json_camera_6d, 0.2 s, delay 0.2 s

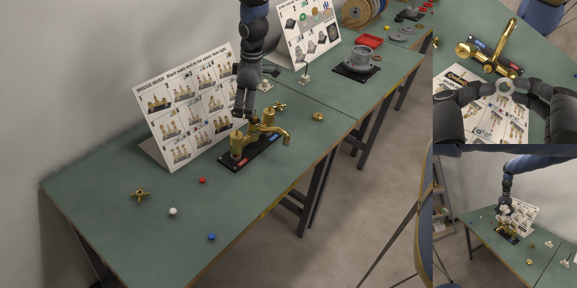R 93 -105 1052, -1 73 68, -25 66 -71, 29, tips 0 -27 159, 15 23 160, -15 24 160. Camera 844, 0 -73 -69
{"arm": {"position": [0.093, -0.105, 1.052], "rotation": [0.969, 0.172, -0.176, -0.246, 0.656, -0.714], "gripper": 0.029, "thumb": [0.000, -0.027, 0.159], "index": [0.015, 0.023, 0.160], "middle": [-0.015, 0.024, 0.160]}}

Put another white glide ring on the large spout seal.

{"arm": {"position": [0.124, -0.117, 1.091], "rotation": [0.969, 0.169, -0.180, -0.247, 0.660, -0.710], "gripper": 0.014, "thumb": [0.000, -0.025, 0.158], "index": [0.015, 0.021, 0.159], "middle": [-0.015, 0.022, 0.159]}}
